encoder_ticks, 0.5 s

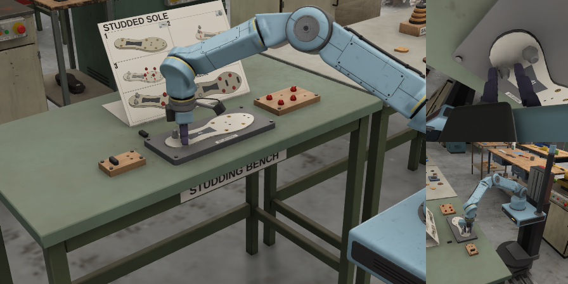R joints -14 59 25 61 -46 76 -44, 661 285 919, 0 0 -100, 88 -48 0, 26. Torso joints 527. Base. Camera -480 1065 1608, 71 -54 -45, -62 -79 -3
1887,2718,2336,2744,1530,2913,1551,26,527,0,0,2048

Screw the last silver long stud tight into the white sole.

1935,2729,2423,2758,1441,2932,955,26,527,0,0,2048
